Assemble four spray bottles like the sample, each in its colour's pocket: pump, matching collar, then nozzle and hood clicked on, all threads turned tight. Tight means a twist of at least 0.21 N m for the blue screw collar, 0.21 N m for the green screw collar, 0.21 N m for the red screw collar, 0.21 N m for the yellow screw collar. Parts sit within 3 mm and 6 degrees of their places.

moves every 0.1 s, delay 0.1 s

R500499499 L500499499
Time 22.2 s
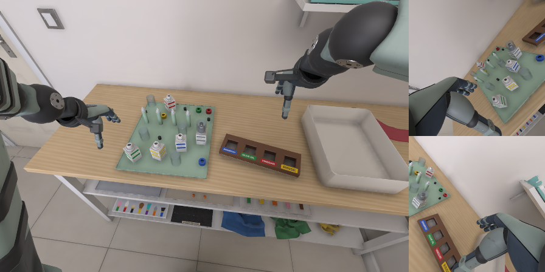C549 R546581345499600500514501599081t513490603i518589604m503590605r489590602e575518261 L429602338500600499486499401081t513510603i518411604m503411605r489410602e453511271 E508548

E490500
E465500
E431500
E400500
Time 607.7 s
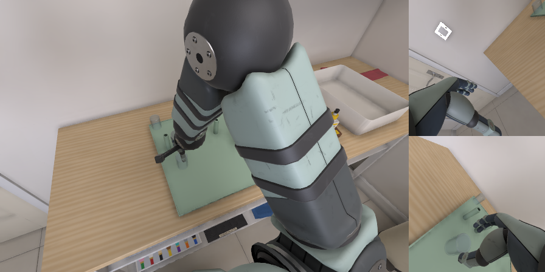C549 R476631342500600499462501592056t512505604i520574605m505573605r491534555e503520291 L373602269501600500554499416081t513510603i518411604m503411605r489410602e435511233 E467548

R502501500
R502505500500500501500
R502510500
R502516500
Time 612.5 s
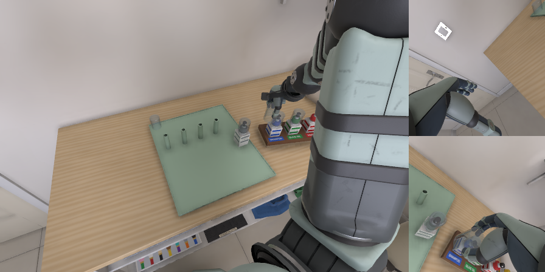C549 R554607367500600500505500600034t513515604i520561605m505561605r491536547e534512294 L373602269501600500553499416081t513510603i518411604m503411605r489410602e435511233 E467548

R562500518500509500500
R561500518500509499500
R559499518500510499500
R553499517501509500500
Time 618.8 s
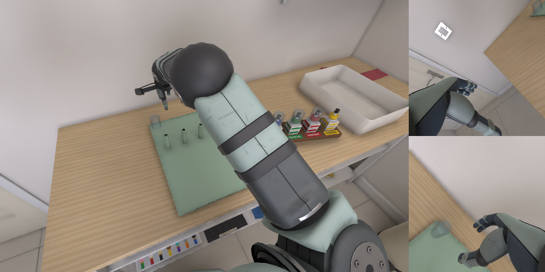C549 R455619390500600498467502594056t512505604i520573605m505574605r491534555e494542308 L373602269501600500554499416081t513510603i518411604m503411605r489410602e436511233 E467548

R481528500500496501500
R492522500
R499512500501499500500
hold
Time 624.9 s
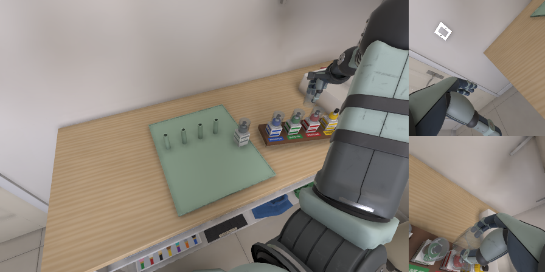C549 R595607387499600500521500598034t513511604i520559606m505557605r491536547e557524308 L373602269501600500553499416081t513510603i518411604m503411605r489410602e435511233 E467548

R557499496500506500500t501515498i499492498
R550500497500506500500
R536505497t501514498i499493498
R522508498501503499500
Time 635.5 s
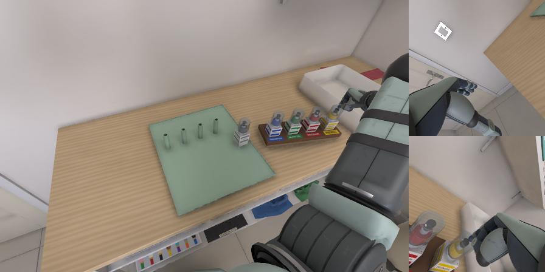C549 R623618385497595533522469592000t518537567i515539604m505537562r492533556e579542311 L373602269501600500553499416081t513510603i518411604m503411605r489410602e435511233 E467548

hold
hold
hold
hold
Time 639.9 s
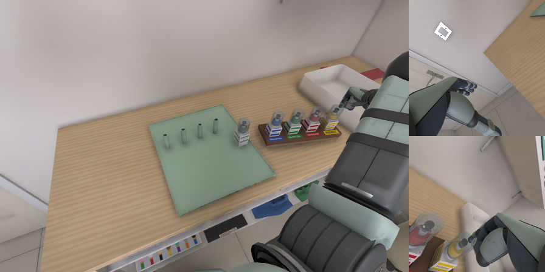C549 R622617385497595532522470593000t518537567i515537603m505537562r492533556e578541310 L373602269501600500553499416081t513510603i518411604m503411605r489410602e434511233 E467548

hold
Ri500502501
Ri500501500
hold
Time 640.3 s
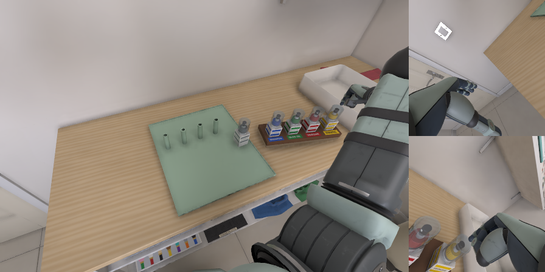C549 R622615385497595532522470593000t518537567i515540604m505537562r492533556e577540311 L373602269501600500554499416081t513510603i518411604m503411605r489410602e435511233 E467548

hold
R493496498i500501501
R486494497
R476495495
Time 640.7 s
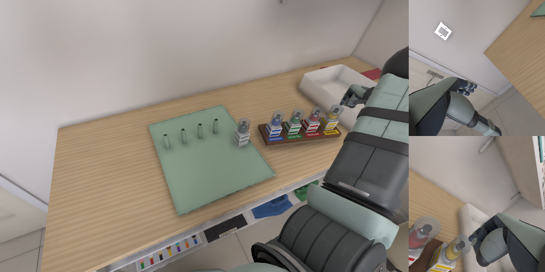C549 R621614385497595532522470593000t518537567i515540604m505537562r492533556e576540311 L373602269501600500554499416081t513510603i518411604m503411605r489410602e434511233 E467548

R470497494
R467499494
R469503495
R478508496
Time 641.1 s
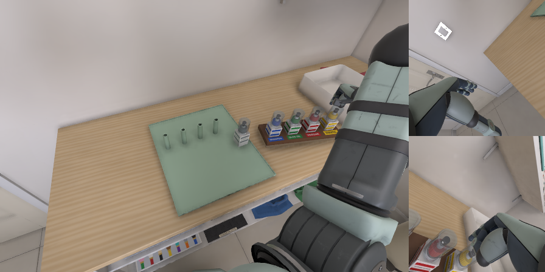C549 R610613383497595532522469593000t518537567i515541605m505537562r492533556e567533312 L373602269501600500554499416081t513510603i518411604m503411605r489410602e435511233 E467548

R488511497499500500500
R495509498
R499506498
hold
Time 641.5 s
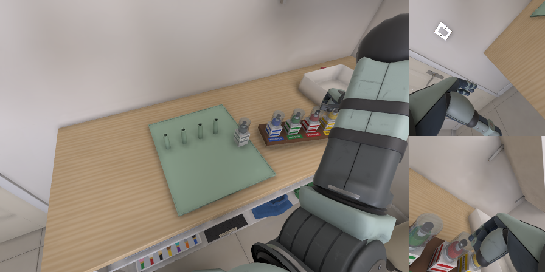C549 R603617382498595531522470593000t518537567i515541605m505537562r492533556e563533313 L373602269501600500554499416081t513510603i518411604m503411605r489410602e435511233 E467548

hold
R500502499
R500505498
R500508497
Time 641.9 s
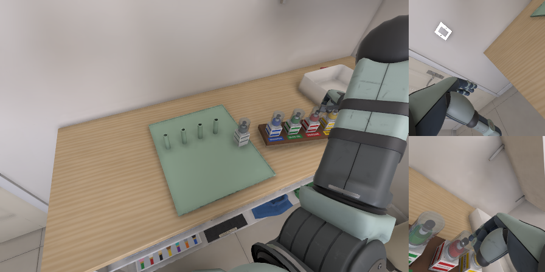C549 R603618382498595531522470593000t518537567i515541605m505537562r492533556e564533313 L373602269501600500554499416081t513510603i518411604m503411605r489410602e435511233 E467548

R500512497i499499500
R501514497
R501515498
Ri500497499
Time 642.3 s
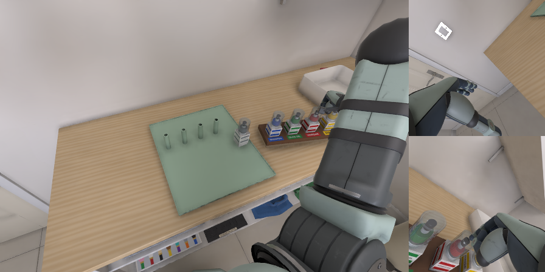C549 R604619383498594533522468592000t518537567i514542605m505537562r492533556e565534315 L373602269501600500554499416081t513510603i518411604m503411605r489410602e435511234 E467548

Ri500497499
hold
Ri500496499
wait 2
R501510498i500497499
R501506499
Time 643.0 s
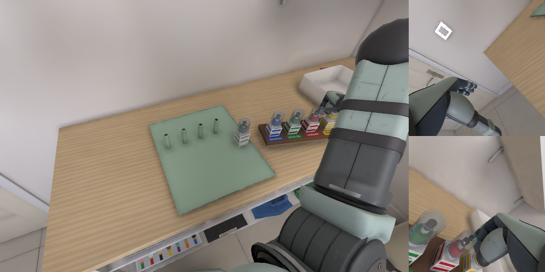C549 R604619383498594533522468592000t518537567i514542605m505537562r492533556e565534315 L373603269501600500554499416081t513510603i518411604m503411605r489410602e435512235 E467548

R501503500i501495498
R501501500
R501501499
R500501498
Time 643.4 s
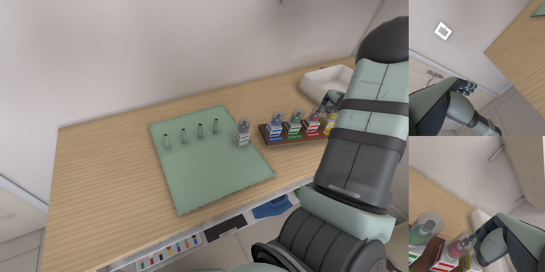C549 R603618382498595532522470593000t518537567i515540604m505537562r492533556e564533314 L373602269501600500554499416081t513510603i518411604m503411605r489410602e435511233 E467548

Ri500498500
hold
R499500498
R498493497i500497499
R494486497i500496499
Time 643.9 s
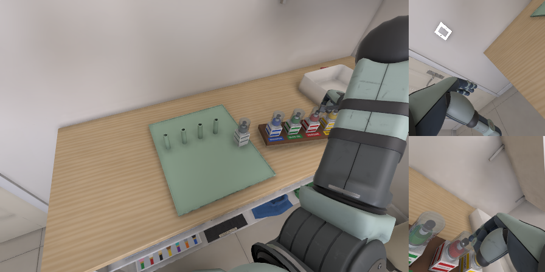C549 R603618382498595531522470593000t518537567i515539604m505537562r492533556e564533313 L373602269501600500553499416081t513510603i518411604m503411605r489410602e435511233 E467548

R481484496i499500500
R469489494i500502501
R463495493
R465501494
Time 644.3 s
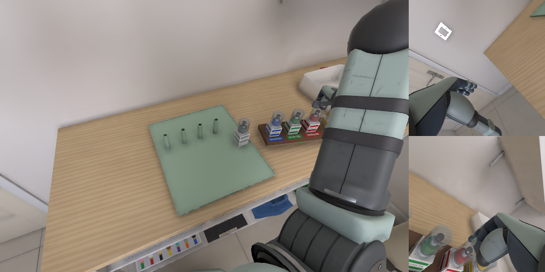C549 R594613381498595531522470593000t518537567i515539604m505537562r492533556e557528312 L373602269501600500554499416081t513510603i518411604m503411605r489410602e435511233 E467548

R475508496i500501500
R485512497
R494510498
R498506498
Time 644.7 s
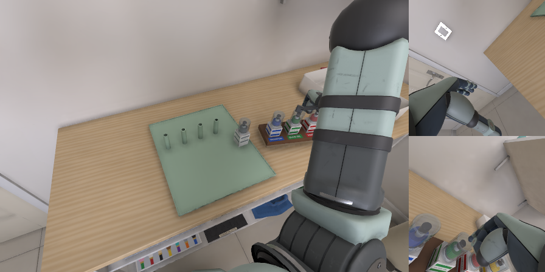C549 R584617379498595531522470593000t518537567i515538604m505537562r492533556e550526312 L373602269501600500554499416081t513510603i518411604m503411605r489410602e435511233 E467548

hold
R500500499
hold
hold
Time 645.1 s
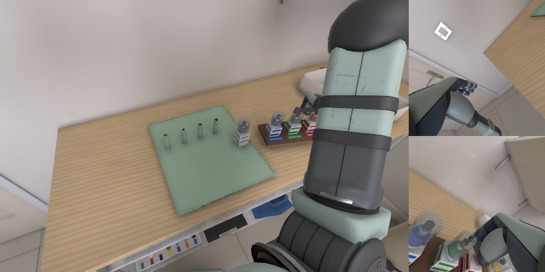C549 R584618379498595531522470593000t518537567i515538604m505537562r492533556e550527313 L373602269501600500554499416081t513510603i518411604m503411605r489410602e435511233 E467548

hold
Ri499502501
hold
R499499500
R499501500i499502501
R500504499
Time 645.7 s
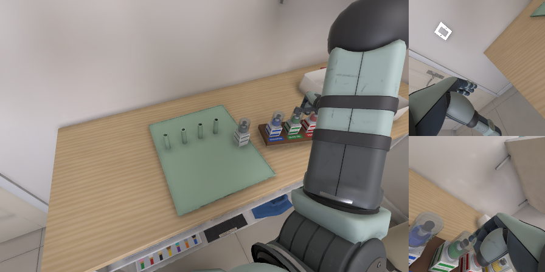C549 R584618380498595531522470593000t518537567i515540604m505537562r492533556e550527313 L373602269501600500554499416081t513510603i518411604m503411605r489410602e435511233 E467548

R500507498
R500509498i499502501
R500511498i499503501
R501513498
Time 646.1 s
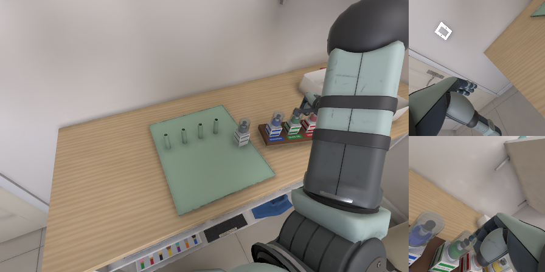C549 R584619380498595532522469592000t518537567i514541605m505537562r492533556e551528314 L373602269501600500554499416081t513510603i518411604m503411605r489410602e435511234 E467548

R501514498
hold
hold
Ri500501500
hold
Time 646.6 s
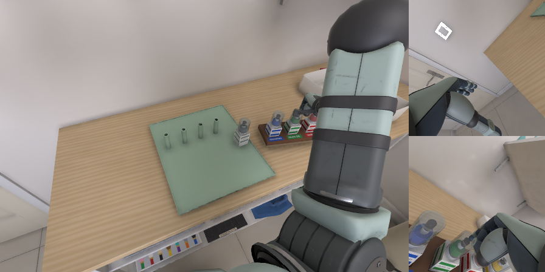C549 R584619380498594533522468592000t518537567i514541605m505537562r492533556e551528315 L373603270501600500554499416081t513510603i518411604m503411605r489410602e435512235 E467548

hold
R501510500i499502501
R501506501i499503501
R501503501
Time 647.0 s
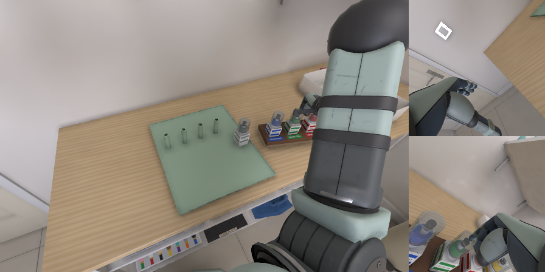C549 R584619380498595532522469592000t518537567i514541605m505537562r492533556e551528315 L373603269501600500554499416081t513510603i518411604m503411605r489410602e435512234 E467548

R501501501i499501500
hold
hold
Ri499503501
hold
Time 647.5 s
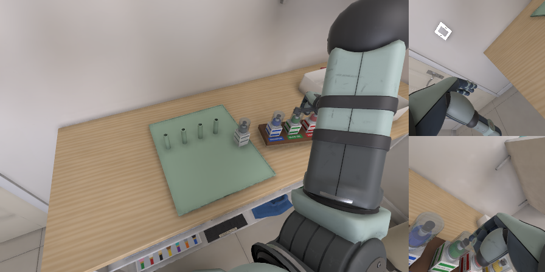C549 R584618380498595531522470593000t518537567i514540604m505537562r492533556e550527313 L373602269501600500553499416081t513510603i518411604m503411605r489410602e435511233 E467548

R500500499
R498493499
R494486498
R482485495i500497499
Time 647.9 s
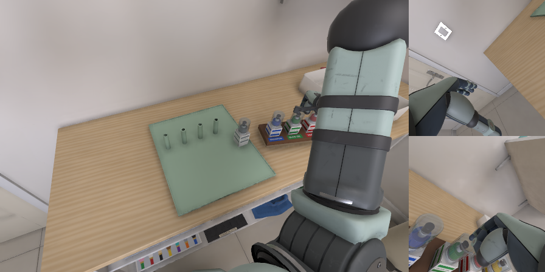C549 R583617379498595531522470593000t518537567i514543605m505537562r492533556e549527312 L373602269501600500554499416081t513510603i518411604m503411605r489410602e435511233 E467548

R470489492
R463494491
R464500492i500499500
R474508495
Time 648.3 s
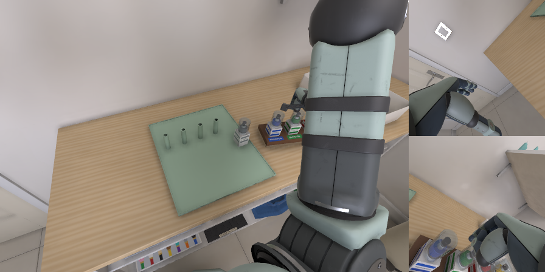C549 R571613377498595531522470593000t518537567i514540604m505537562r492533556e540522309 L373602269501600500554499416081t513510603i518411604m503411605r489410602e435511233 E467548

R485513497
R494511498
R499506498
hold
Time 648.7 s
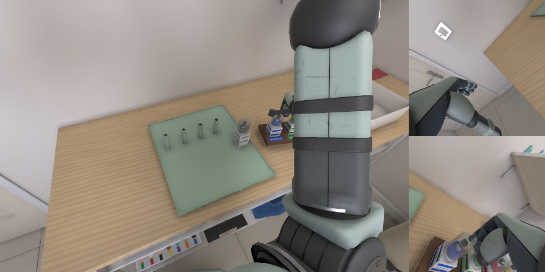C549 R565618376498595531522471593000t518537567i514540605m505537562r492533556e534523310 L373602269501600500553499416081t513510603i518411604m503411605r489410602e435511233 E467548

hold
R500499499
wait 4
R501499499
hold
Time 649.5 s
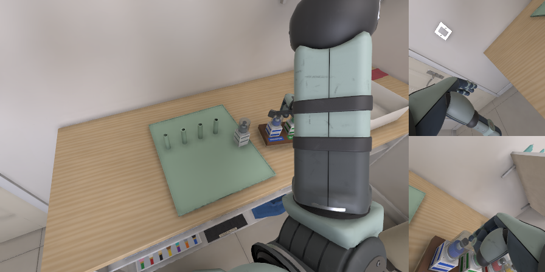C549 R565618376498595531522471593000t518537567i514540605m505537562r492533556e534523310 L373602269501600500554499416081t513510603i518411604m503411605r489410602e435511233 E467548

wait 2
R500500499
hold
R500502498
R500505498
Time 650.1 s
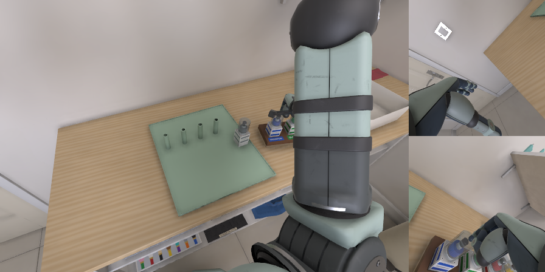C549 R565618376498595531522471593000t518537567i514540605m505537562r492533556e534523311 L373602269501600500554499416081t513510603i518411604m503411605r489410602e435511233 E467548

R500507497500501500500
R500509497
R501511498499500500500
R501512498
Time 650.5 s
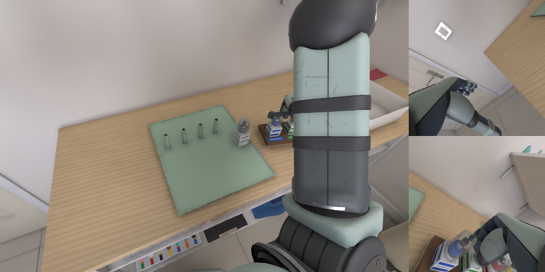C549 R565619376498595532523469592000t518537567i514542605m505537562r492533556e535524312 L373602269501600500554499416081t513510603i518411604m503411605r489410602e435511234 E467548

R501512498
hold
hold
Ri500497499
hold
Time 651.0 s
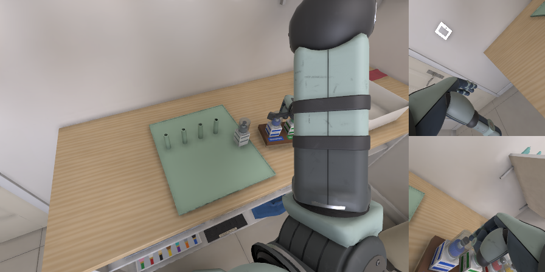C549 R565619377498594533522468592000t518537567i514542605m505537562r492533556e535525313 L373603269501600500554499416081t513510603i518411604m503411605r489410602e435511234 E467548

hold
R501508499i501497499
R501504500
R501502500i501496499
R500501499
R500500499
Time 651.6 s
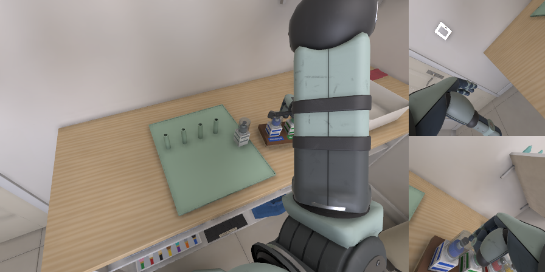C549 R565619376498595532522469593000t518537567i515540605m505537562r492533556e534524311 L373602269501600500553499416081t513510603i518411604m503411605r489410602e435511233 E467548

Ri500498499
hold
hold
hold
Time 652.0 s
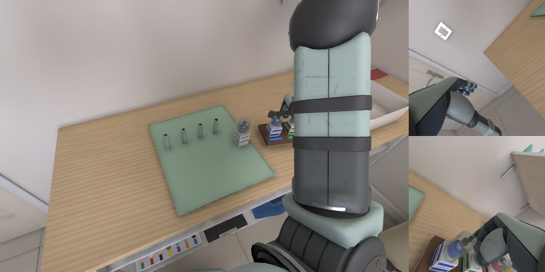C549 R565619376498595531523470593000t518537567i515538604m505537562r492533556e534524311 L373602269501600500554499416081t513510603i518411604m503411605r489410602e435511233 E467548

R500496498
R500492499499500500500
R499490500495500500500i500501500
R499490501490500499500
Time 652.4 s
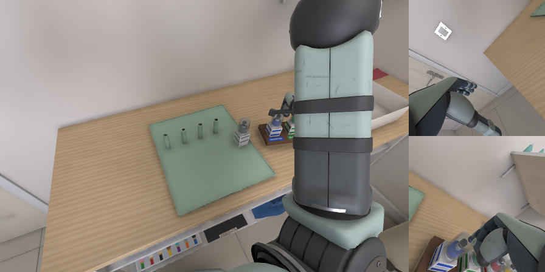C549 R565617376498596529523472593000t518537567i515537603m505537562r492533556e534523310 L373602269501600500554499416081t513510603i518411604m503411605r489410602e435511233 E467548

R499491502486500499500
R499493502483500499500
R500495502484500499500
R500496501487500499500
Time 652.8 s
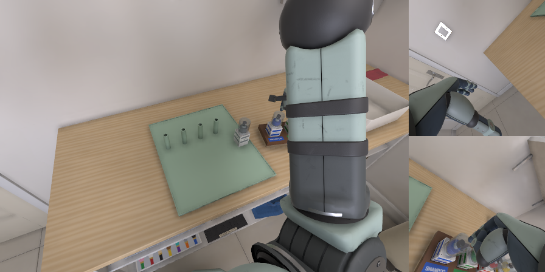C549 R565614377499600508522492597000t518537567i515537604m505537562r492533556e530521308 L373602269501600500554499416081t513510603i518411604m503411605r489410602e435511233 E467548

R500497500493500499500
hold
hold
Ri499503501
Rt500500507i499510503m500500503
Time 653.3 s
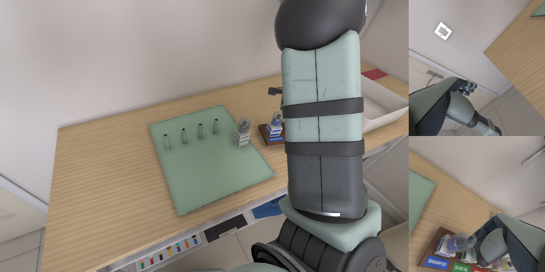C549 R565613377500600499522501598000t518537567i515537604m505537562r492533556e528522308 L373602269501600500554499416081t513510603i518411604m503411605r489410602e435511233 E467548

Rt498493525i499525505m500504519
Rt496473536i501539503m499519536
Rt496457529i505540499m499546538
Rt497460513i505530496m500545524
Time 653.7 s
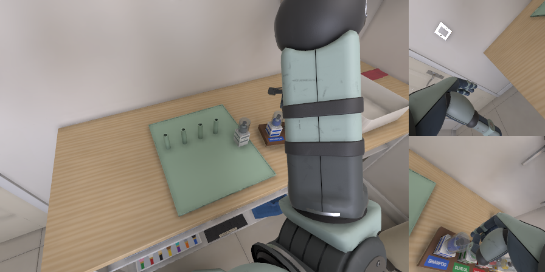C549 R565613377500600499522501598006t516531591i514560608m505540582r492533556e528522308 L373602269501600500554499416081t513510603i518411604m503411605r489410602e435511233 E467548

Rt499474500i505516496m502535507
Rm502516500
Rm501507499
hold
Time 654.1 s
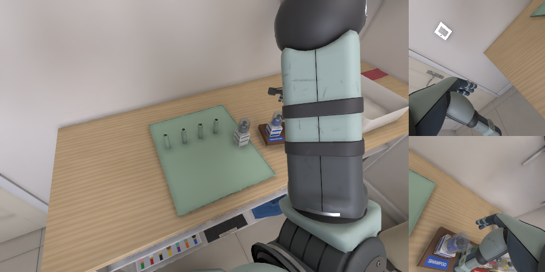C549 R565613377500600499522501598081t513491604i520587605m505587606r492533556e528522308 L373602269501600500554499416081t513510603i518411604m503411605r489410602e435511233 E467548

Ri500503499
hold
hold
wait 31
R499505499t500508501i500497500m500497500
